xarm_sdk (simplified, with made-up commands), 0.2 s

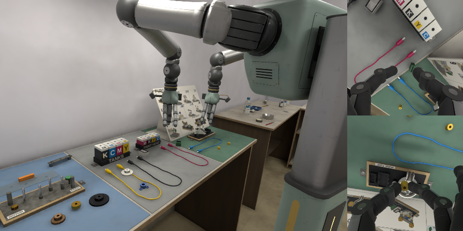R 486 -62 127, 0 -1 -100, -58 81 -1, 7, tips 0 -14 145, 23 81 144, 0 11 147, -23 89 140. L 464 219 144, 1 0 -100, 90 -43 1, 23, tips 0 21 145, 23 -103 129, 0 -20 147, -23 -102 129. Base. Camera -362 702 427, 82 -51 -26, -51 -86 7
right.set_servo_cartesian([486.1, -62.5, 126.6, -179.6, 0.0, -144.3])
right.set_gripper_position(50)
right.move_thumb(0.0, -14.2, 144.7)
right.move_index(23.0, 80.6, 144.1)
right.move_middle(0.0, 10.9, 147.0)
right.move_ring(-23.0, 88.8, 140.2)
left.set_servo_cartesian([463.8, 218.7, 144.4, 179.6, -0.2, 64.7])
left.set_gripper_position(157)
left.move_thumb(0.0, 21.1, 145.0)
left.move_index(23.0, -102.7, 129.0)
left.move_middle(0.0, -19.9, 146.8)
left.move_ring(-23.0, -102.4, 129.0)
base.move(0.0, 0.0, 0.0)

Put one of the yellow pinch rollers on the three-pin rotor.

right.set_servo_cartesian([528.1, -33.2, 117.8, -179.9, 0.6, -156.3])
right.set_gripper_position(0)
right.move_thumb(0.0, -7.6, 142.1)
right.move_index(23.0, 79.0, 144.5)
right.move_middle(0.0, -0.1, 142.7)
right.move_ring(-23.0, 89.0, 140.3)
left.set_servo_cartesian([464.5, 218.2, 144.4, 179.6, -0.2, 64.7])
left.set_gripper_position(161)
left.move_thumb(0.0, 21.7, 145.4)
left.move_index(23.0, -103.1, 129.4)
left.move_middle(0.0, -19.7, 147.0)
left.move_ring(-23.0, -102.4, 128.7)
base.move(0.1, -0.1, 0.0)
